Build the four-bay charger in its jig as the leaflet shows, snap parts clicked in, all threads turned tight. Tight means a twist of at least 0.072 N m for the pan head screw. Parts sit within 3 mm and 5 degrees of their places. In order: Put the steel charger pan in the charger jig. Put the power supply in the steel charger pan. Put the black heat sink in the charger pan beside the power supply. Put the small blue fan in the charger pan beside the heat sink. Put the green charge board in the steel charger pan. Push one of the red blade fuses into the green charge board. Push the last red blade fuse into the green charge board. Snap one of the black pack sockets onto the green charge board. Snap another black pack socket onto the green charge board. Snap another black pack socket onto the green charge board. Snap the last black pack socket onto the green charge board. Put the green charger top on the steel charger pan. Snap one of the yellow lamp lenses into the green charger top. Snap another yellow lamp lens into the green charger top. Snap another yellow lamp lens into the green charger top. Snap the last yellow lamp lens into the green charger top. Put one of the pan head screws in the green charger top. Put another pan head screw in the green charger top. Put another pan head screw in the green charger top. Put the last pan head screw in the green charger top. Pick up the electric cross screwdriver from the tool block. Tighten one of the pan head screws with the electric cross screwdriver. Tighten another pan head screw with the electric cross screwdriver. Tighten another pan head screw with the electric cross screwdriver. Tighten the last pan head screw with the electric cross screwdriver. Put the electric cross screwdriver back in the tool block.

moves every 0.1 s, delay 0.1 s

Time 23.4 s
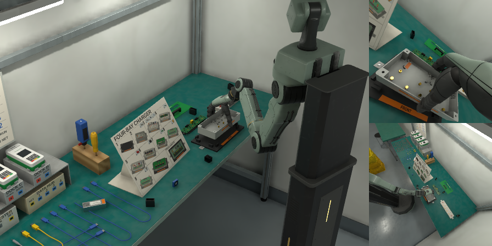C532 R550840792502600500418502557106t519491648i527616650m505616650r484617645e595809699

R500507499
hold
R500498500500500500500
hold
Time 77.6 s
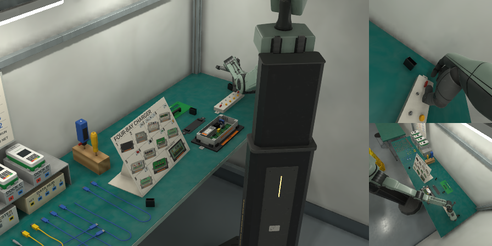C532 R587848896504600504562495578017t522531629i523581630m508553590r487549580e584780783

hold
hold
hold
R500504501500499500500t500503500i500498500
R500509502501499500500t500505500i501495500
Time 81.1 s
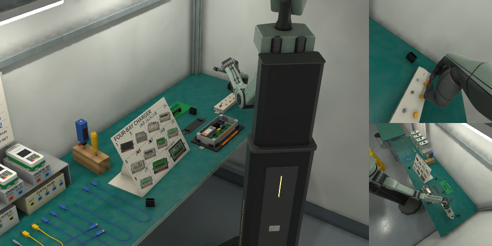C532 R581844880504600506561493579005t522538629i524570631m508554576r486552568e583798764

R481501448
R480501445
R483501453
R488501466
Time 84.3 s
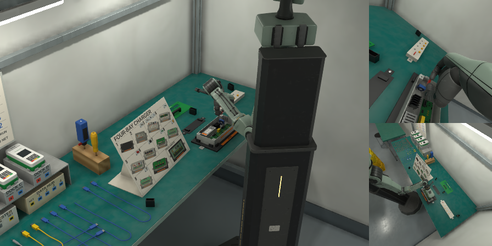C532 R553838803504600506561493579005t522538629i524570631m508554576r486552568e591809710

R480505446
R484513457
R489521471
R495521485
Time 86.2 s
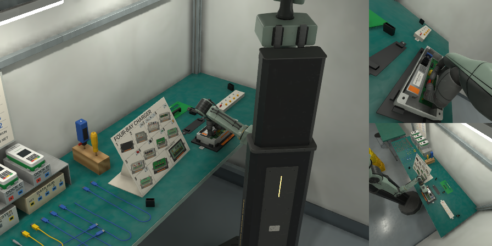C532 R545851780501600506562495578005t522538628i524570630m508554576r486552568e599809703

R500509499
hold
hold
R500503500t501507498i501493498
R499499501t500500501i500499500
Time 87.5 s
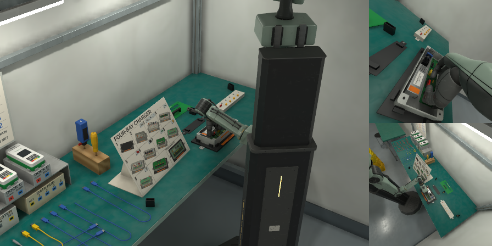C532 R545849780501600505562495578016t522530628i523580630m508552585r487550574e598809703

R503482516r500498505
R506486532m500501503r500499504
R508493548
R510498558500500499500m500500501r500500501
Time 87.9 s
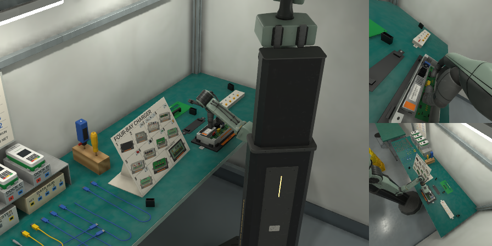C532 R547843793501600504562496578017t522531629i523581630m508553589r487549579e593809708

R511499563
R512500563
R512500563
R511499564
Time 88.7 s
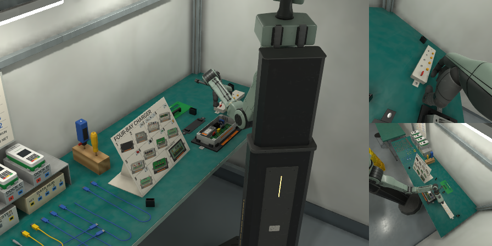C532 R557844847503600503562496578016t522531629i523581630m508553590r487549579e578799743

R504512524
R501512509502499500500
R500508501
hold
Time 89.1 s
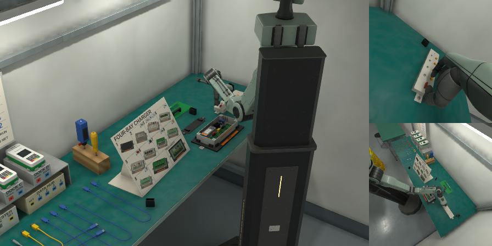C532 R558848854503600504562495579016t522531629i523581630m508553590r487549579e577797747

hold
hold
hold
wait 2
R500505500t500504500i500497500
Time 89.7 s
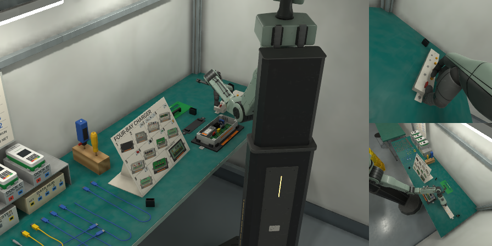C532 R558848854503600505562495579016t522531629i523581630m508553590r487549579e578797747

R500510500499500499500t500505500i500495500
R500510500
R499508500i500495500
R500505500t500502500i501495500
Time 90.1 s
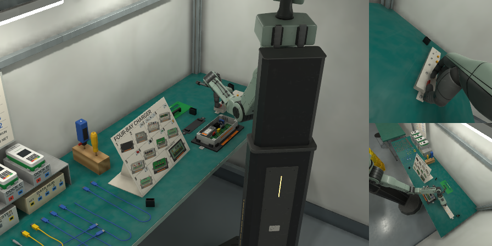C532 R558852854504600504562495579009t522536629i523576631m508553589r487549579e577797748

Ri501495500
Rt500502500i501495500
Rt500503500i500495500
Rt500499499i500499499
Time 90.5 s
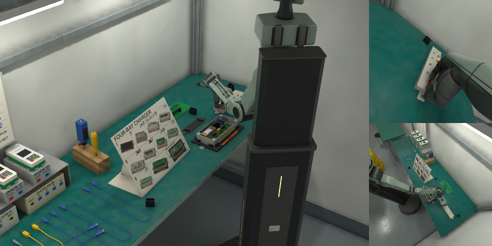C532 R558853854504600504562495579005t522538629i524571631m508553589r487549579e577797748

Rt500502498i500497498m500500499r500500499
Rm500500497r500500497
Rt501504499i501496499m500500496
Rm500500496r500500497
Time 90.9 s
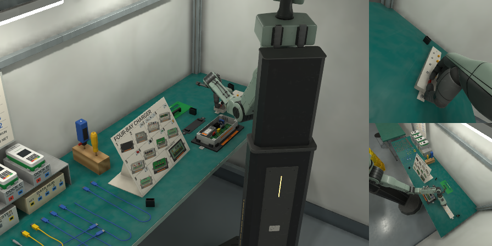C532 R558853854504600504562495579005t522538628i524570630m508553587r487549577e577797748

Rt501505499i501495499m500500497r500501497
Rt501506498i501495498m500500497
Rt501507497i501494497r500501498
hold
Rt501508497i501492497m500500498r500500498
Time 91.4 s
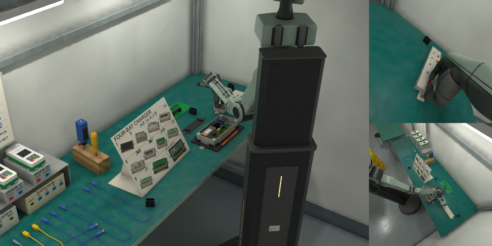C532 R558852854504600504562495579004t522538629i525570631m508553582r487550573e577797748

hold
Rt501510496i501491496m500500497r500500498
hold
R500497500t501511496i502490495m500500498r500501498
R500492500
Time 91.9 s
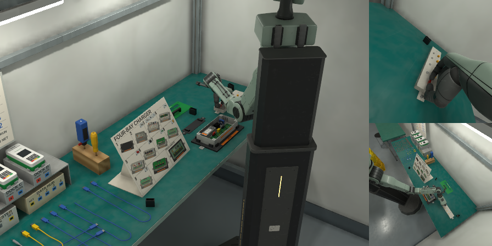C532 R558852854504600504562495579004t522538629i524570631m508553580r487550571e577797747

R500486500t501512495i502489494m500501498r500501498
R500482499
R500480495t502513494i502488493m500501498r500501498
R500479487
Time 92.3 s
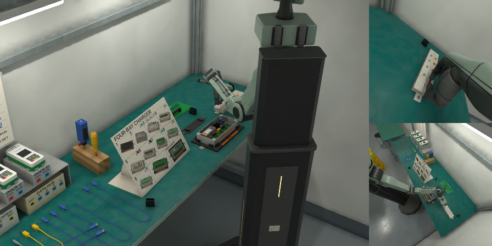C532 R558845853504600504562495579005t522538629i524570631m508554578r487551569e577797747

R499483468
R499489449500501500500
R500495437
R500499432
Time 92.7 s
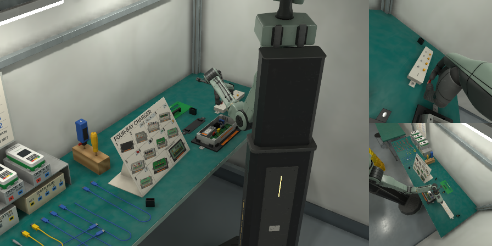C532 R558839833503600505562494578005t522538629i524570631m508554577r487552568e582804731

R500501432
R499503434
R499510443
R500518456
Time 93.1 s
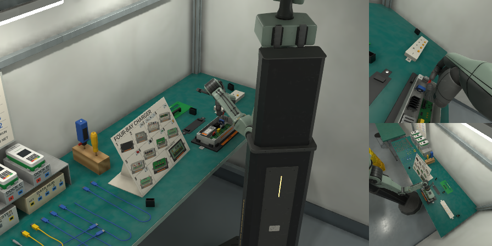C532 R558841805503600505562494578005t522538629i524570631m508554577r487552568e592809711

R500520475
R500517491
R500510499
hold
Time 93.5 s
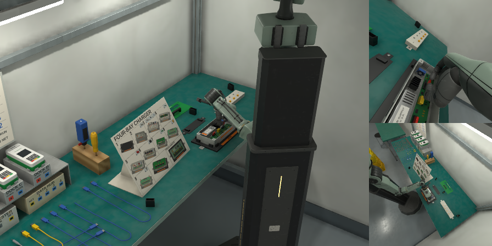C532 R558847798504600504562494578005t522538629i524570631m508554577r487552568e596809706

hold
hold
hold
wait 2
R500504500500500502500
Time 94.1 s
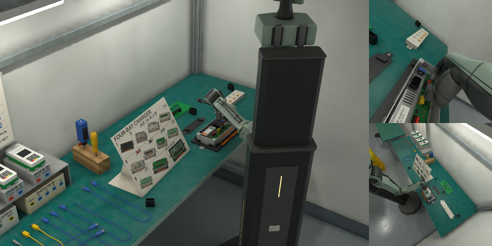C532 R558847799504600504562495578005t522538629i524570631m508554577r487552568e596809706

R500508500500499503500
R500510499
R500510499
R500512499
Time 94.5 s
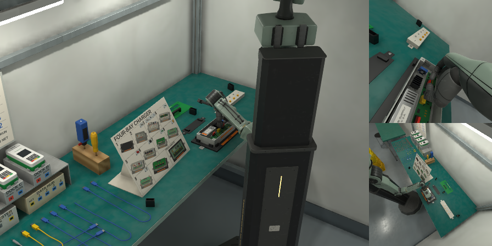C532 R558850799501600504562496579005t522538629i524570631m508554577r487552568e597809705

R500514498
R500512499
hold
hold
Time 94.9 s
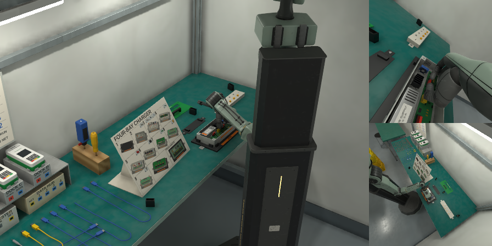C532 R558851798500600505562496578005t522538628i524570630m508554577r487552568e597809705

R500504500t500506498i501493498
R500499500t500500501i500499500
R500498501t500499500i500501500
hold
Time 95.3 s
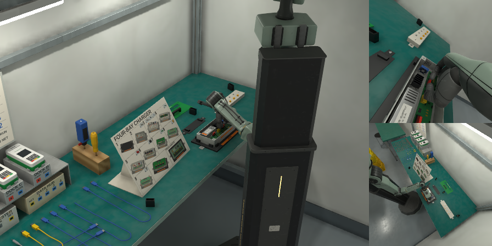C532 R558851798501600504562497579005t522538629i524570631m508554577r487552568e597809705

Rt500498499i500502499
Ri500502500
Rt500495500i499507500m500499506r500498505
R499498500t500497501m500498509r500497508
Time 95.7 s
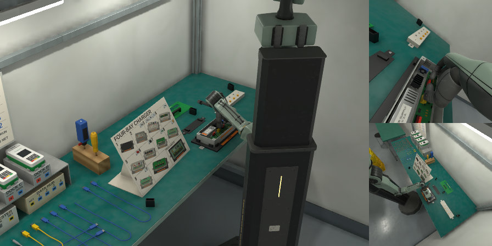C532 R558851799501600504562496579008t522536628i524572630m508554577r487552568e597809705

R500490500t500499501m500498509r500497508
R500481500m500500507r500499506
R500478500r500500504
R500480500
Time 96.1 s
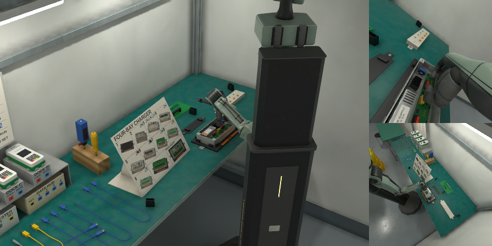C532 R558845799501600504562496579012t522534629i523578630m508552588r487548577e596809706

R500488500m500500501
R500496500r500500501
hold
hold
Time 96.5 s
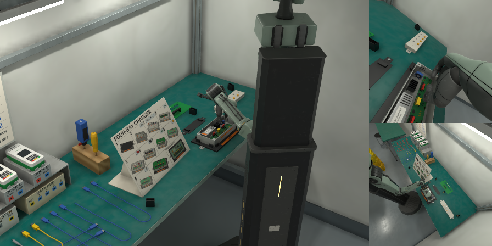C532 R558841798501600504562496579012t522534629i523578630m508552589r487549580e595809707

R500500500t500499501i499502502
Rt501492510i498511512
Rt500477519i496528519
Rt500466518i497537515
Rt498465510i499533506
Rt499475501i501516500
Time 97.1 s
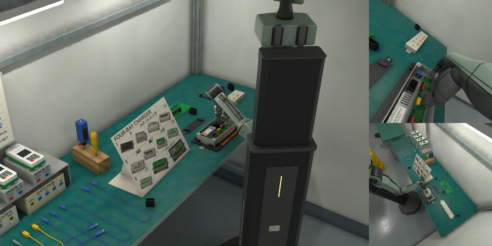C532 R558841798501600504562496579057t522507649i519612650m508552589r487549580e595809707

Rt498488499i501508499
Rt498494498
hold
hold
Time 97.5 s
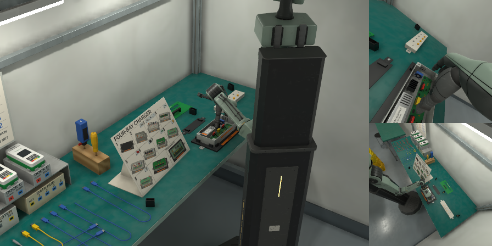C532 R558841798501600504562496579082t520487648i520625648m508552589r487549580e595809707

R493496500500495500500t500504502i499493502
R484493499500488500500t500508502i499489502
R471495498500479499500t500510501i499489501
R461498497499471499500t500510500i500490500
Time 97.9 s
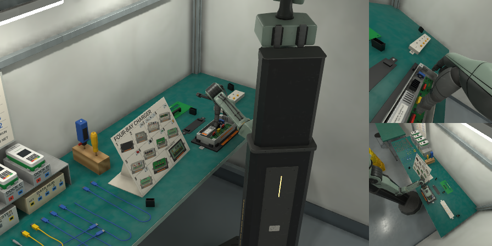C532 R553839798501600504551496586072t519493649i519616650m508552589r487549580e595809707

R455499497499467499500t500510500i500491500
R452500497499465500500t500510500i500490500
R451500497499464500500t500511500i500490500
R452499497499464501500t500510500i500490500
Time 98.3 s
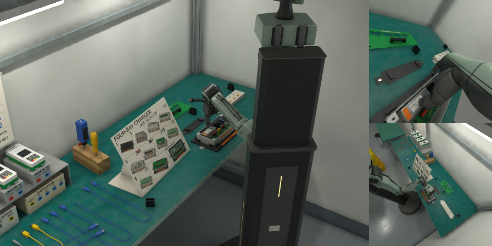C532 R533839797502600503503497600054t519505649i519604650m508552589r487549580e593809708

R452500497498464501500t500510500i500490500
R451500497499464501500t500509500i500496500
R451500497499464501500t500502500i500496500
R452500497499464501500t500502500
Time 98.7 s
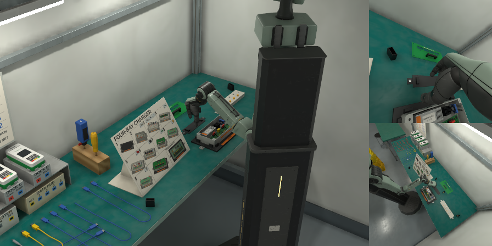C532 R511839795502600502450499587037t519517649i519595650m508552589r487549580e587808714

R452499497498464501500i500497500
R451499497498464501500t500508499i501491499m500500498r500500498
R451500497499464502500t500502500i500500499m500500501r500499500
R453502497499465502500i500502500r500500501
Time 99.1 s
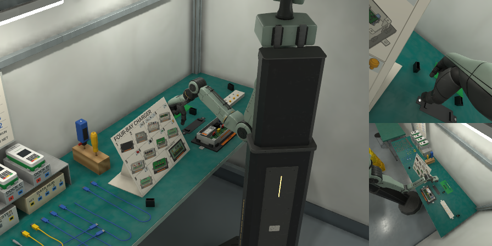C532 R490839793502600501412501547031t519521649i520589650m508552588r487549579e575804726

R461506498499471502500t500498500r500500501
R471511499499478501500
R484513499499487501500
R494512499
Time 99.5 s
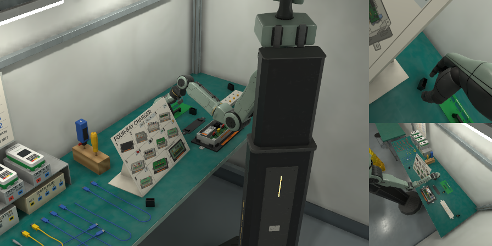C532 R474842792502600500400501509034t519520649i519593650m508552590r487548580e565798735

R500508500
hold
R500500500
hold
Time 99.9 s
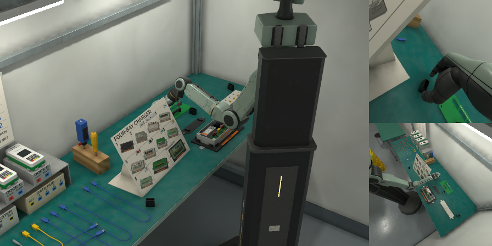C532 R474845792501600500400501508034t519520649i519593650m508552590r487548580e565798735

hold
hold
hold
R500507500500499500500t500504500i500496500
R500513500500499501500t500506500i500495500
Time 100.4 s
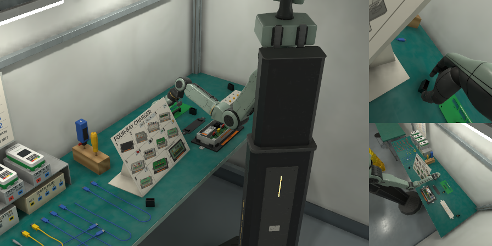C532 R473845792500600500400500508034t519520649i519593650m508552590r487548580e565798735

R500514500i500495500
R501511500t500504500i500495500
R501506500t500503500i500495500
Rt500503500i500495500
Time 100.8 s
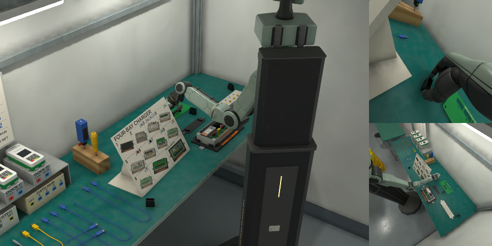C532 R473851792500600500400500507025t520526649i520587650m508552590r487548580e566799735

R500500500t500504500i501494500
Rt500504500i501494500
Rt500499500i500499500
Rt501513497i502486496m500500498r500500498
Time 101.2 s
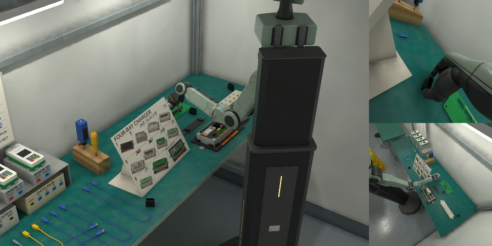C532 R473851792499600500400499507020t520528649i520582651m508552590r487548580e566799735

Rt502527492i504473491m500499496r500500496
Rt504538487i506464486
Rm500500496r500500496
Rm500500496r500500497
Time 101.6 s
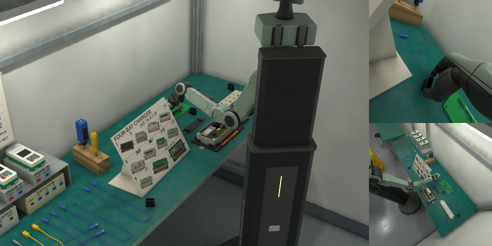C532 R473851792500600500400500507017t519530648i524580650m508552586r487548576e566799735

Ri501464485m500500496r500500497
Rt507536487m500500496r500501497
R500498500
R501488500t509536487m500500496r500501497
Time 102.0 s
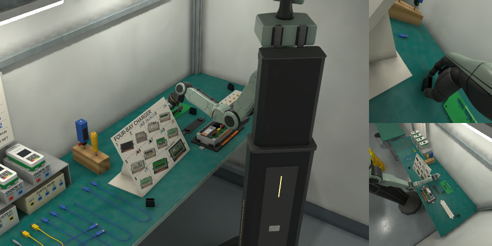C532 R473851792500600500400500507016t517531648i525580650m508552581r487549572e566799735

R504476500500503500500
R515470500500511500500t510536487m500500497r500501497
R527469499500519500500
R539476498500527499500m500501498r500501498
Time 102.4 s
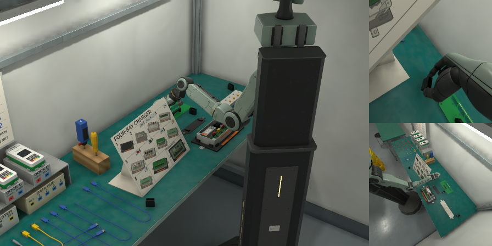C532 R478841792499600500402499518016t520530648i525580650m508552578r487550569e570802731

R547485498500534499500
R551494499501537499500
R553498499501538499500
R553500499501538499500
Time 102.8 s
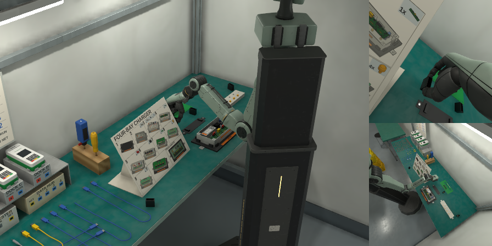C532 R499834792499600501423499564017t522530648i525580650m508553576r486551568e584807717

R553501499501538499500
R553501499501538499500
R553501499501539499500t507537487m500501500r500501500
R552501499501539499500
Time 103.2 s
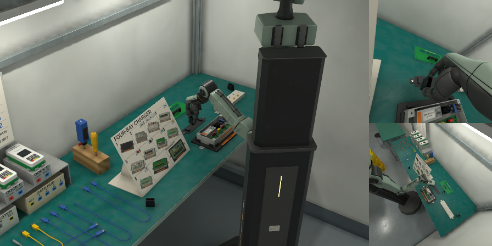C532 R522834791499600502472498596017t522530648i525580650m508553576r486551568e595809707

R552502499501538499500
R553502499501538499500
R552502499501538499500
R545509499500533499500
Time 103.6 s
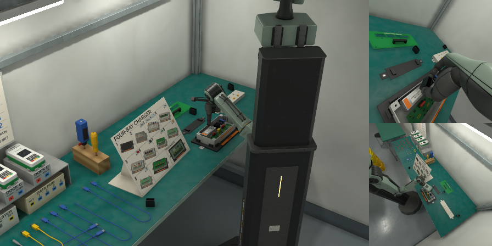C532 R545834791499600504529497596018t524530649i525580650m508554576r486552568e599809703

R535516499500526498500
R522518500500516498500
R509517500
R502511500500501499500
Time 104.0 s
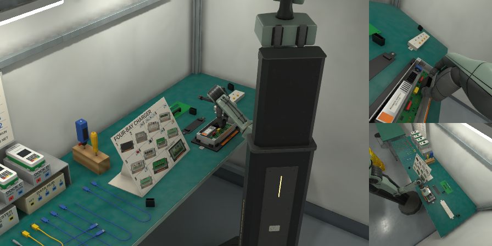C532 R558841791501600504558496581018t524530649i525580650m508554576r486552568e600809701

hold
hold
hold
hold
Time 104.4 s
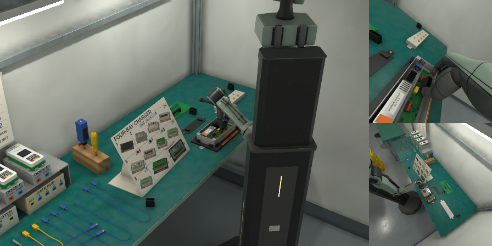C532 R558842791501600504558496581018t524530648i525580650m508554576r486552568e600809701

hold
hold
R500503500499500498500
R500504500497500497500
R500505500495499497500
